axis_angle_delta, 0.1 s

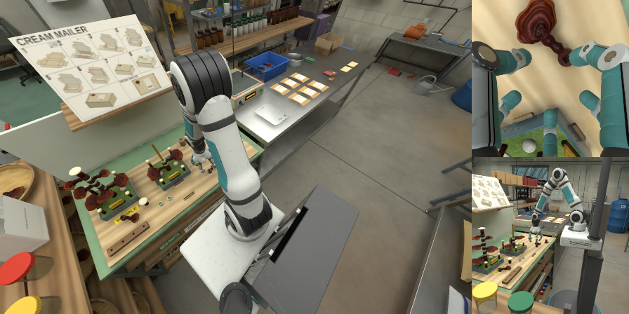R 460 -126 93, 7 -10 -99, 3 99 -10, 76, tips 0 -46 146, 44 -14 147, 27 37 146, -27 37 147, -43 -14 146. Base. Camera -9 132 856, 39 -43 -81, -74 -67 0

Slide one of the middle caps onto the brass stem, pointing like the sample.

position: -0.9 -4.0 -1.9; rotation: 0.48 0.40 0.78 7.4; thumb: 0.0 0.0 0.0; index: 0.0 0.0 0.0; middle: 0.0 -0.1 0.0; ring: 0.0 0.0 0.0; little: 0.1 0.0 0.0
base: 0.0 0.0 0.0
